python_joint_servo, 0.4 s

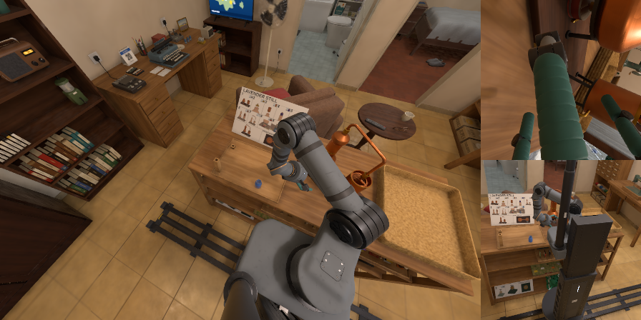R joints 13 -68 67 118 -88 59 26, 511 7 883, 44 -66 -61, 87 15 46, 112. Torso joints 840. Base. Camera 3 198 1660, 48 23 -85, 43 -90 0
arm.servo_j([0.230, -1.185, 1.165, 2.064, -1.541, 1.033, 0.454])
arm.gripper.move(0.112)
torso.move(0.840)
base.move(0.000, 0.000, 0.000)

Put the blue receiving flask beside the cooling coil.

arm.servo_j([0.209, -1.267, 0.904, 2.190, -1.245, 0.790, 0.572])
arm.gripper.move(0.084)
